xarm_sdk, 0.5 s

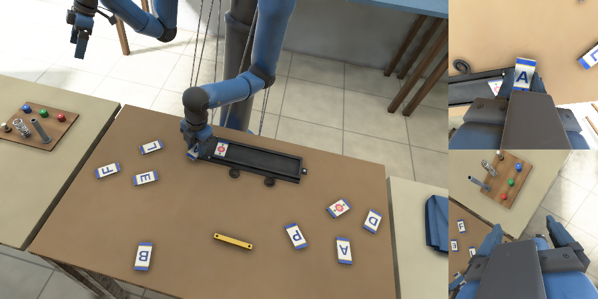R 436 -311 215, 46 -13 -88, -41 -91 -8, 94. L 382 197 41, 1 0 -100, 7 -100 0, 36. Base. Camera 814 622 843, -49 -35 -80, -64 76 6
right.set_servo_cartesian([435.6, -310.7, 215.3, -174.6, -28.0, -26.7])
right.set_gripper_position(850)
left.set_servo_cartesian([382.2, 196.9, 41.5, -179.8, -0.5, 4.2])
left.set_gripper_position(323)
base.move(0.0, 0.0, 0.0)

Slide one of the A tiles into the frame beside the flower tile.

left.set_servo_cartesian([333.1, 199.0, 23.7, -179.9, -0.2, 25.2])
left.set_gripper_position(233)
base.move(0.2, -0.1, 0.0)
